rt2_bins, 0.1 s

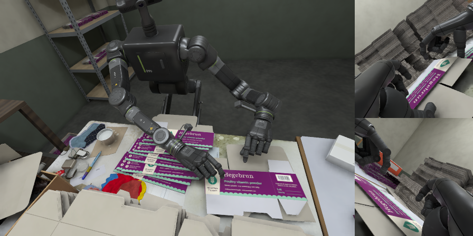R 600 366 51, 35 66 -67, 31 59 75, 40, tips 15 9 115, 15 85 116, 7 43 74, -10 40 66, -21 39 60. L 508 463 52, 61 -16 -78, -75 20 -63, 35, tips 35 -19 118, 16 -95 118, 6 -42 86, -10 -39 70, -21 -39 61. Camera 880 389 580, -68 -28 -67, -26 96 -14

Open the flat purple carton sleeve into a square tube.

0 128 128 128 128 128 128 149 128 128 128 128 128 128 128 128 128 128 128 128 128 128 128 128 128 128 128 128 128 142 130 111 117 130 120 122 128 98 123 126 95 132 121 103 138
